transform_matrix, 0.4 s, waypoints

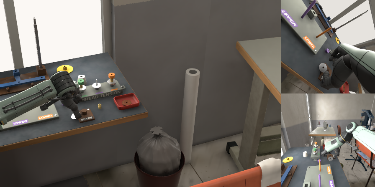R 410 -257 813, 18 -32 -93, 88 48 1, 29, tips 22 24 129, 21 91 134, 8 53 90, -13 48 80. Camera -969 -651 1916, 81 9 -58, 12 -99 1
matrix: -0.440 0.880 0.180 0.410 0.820 0.475 -0.318 -0.257 -0.365 0.008 -0.931 0.813; gripper: 0.029; thumb: 0.022 0.024 0.129; index: 0.021 0.091 0.134; middle: 0.008 0.053 0.090; ring: -0.013 0.048 0.080

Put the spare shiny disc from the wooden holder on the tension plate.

matrix: -0.431 0.880 0.200 0.410 0.819 0.474 -0.322 -0.257 -0.378 0.025 -0.925 0.787; gripper: 0.028; thumb: 0.022 0.024 0.130; index: 0.022 0.089 0.132; middle: 0.007 0.053 0.089
